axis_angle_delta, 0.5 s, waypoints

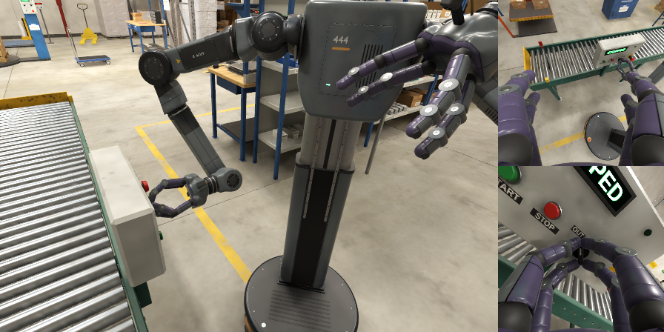R 344 -527 1062, 71 -71 1, -50 -50 71, 0, tips 23 -7 173, 22 8 173, -22 11 174, -22 -12 174. L 490 1 1465, 31 -70 -65, -90 -44 5, 151, tips 22 88 176, 22 -88 176, -22 -88 176, -22 88 176. Camera 933 -115 1611, -84 -16 -52, -21 98 3

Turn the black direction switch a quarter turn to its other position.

right position: -0.1 0.1 -0.1; rotation: 0.71 -0.70 -0.01 27.9; thumb: -0.1 1.9 -1.1; index: 0.0 -3.0 -1.7; middle: 0.0 -3.4 -1.9; ring: 0.0 3.4 -2.0
left position: 0.0 0.0 0.0
